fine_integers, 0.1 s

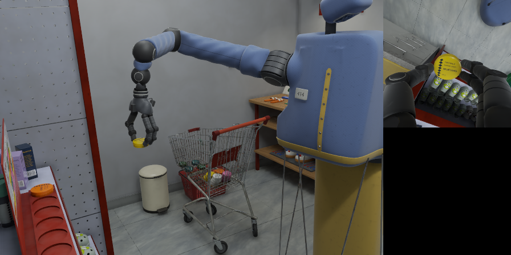R 660 -474 1143, 10 -4 -99, -29 95 -7, 59, tips 0 -41 177, 15 40 178, -15 41 178. Base. Camera 1283 809 1589, -55 -79 -28, -81 58 -6
66019,-47431,114268,-4594,30170,-866,5929,0,-4138,17651,1517,4019,17797,-1517,4063,17799,0,0,0

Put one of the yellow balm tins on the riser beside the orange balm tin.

66021,-47506,114246,-4589,30138,-838,4467,0,-2932,17439,1517,3065,17686,-1517,3061,17657,581,2005,894
